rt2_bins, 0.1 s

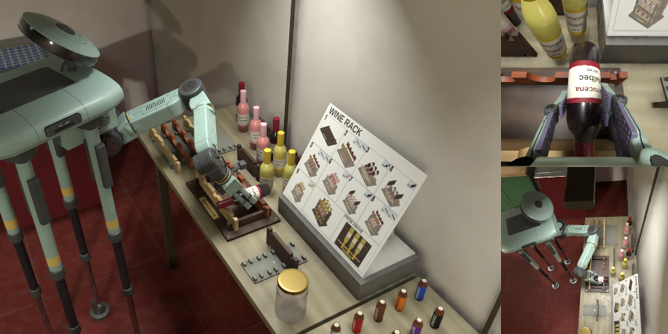R 405 -523 80, 53 -20 -82, -35 -94 0, 49. Base. Camera -630 -1403 1238, 61 51 -60, 65 -76 1

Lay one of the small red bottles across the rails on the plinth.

0 128 128 125 128 128 128 175 128 128 128
